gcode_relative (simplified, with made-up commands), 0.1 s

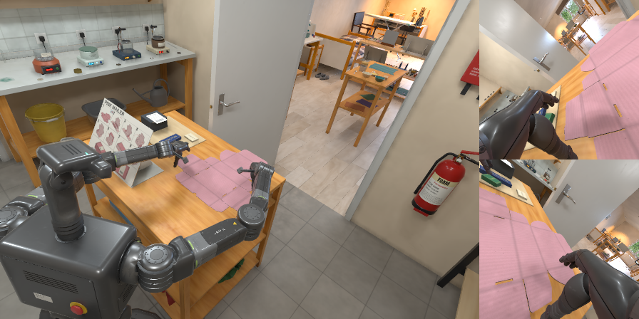R 727 -402 901, 20 5 -98, 95 24 21, 96, tips 15 -12 123, 21 106 124, 4 106 125, -13 107 122, -28 104 102. L 745 -17 922, 35 12 -93, -92 25 -31, 96, tips 15 12 123, 21 -106 124, 4 -106 125, -13 -107 122, -28 -104 102. Base. Camera -328 -450 1807, 79 10 -60, 20 -97 11

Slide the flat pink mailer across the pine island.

T1 G91 G1 X-0.3 Y0.0 Z-6.2
T2 G91 G1 X0.4 Y0.0 Z-7.3
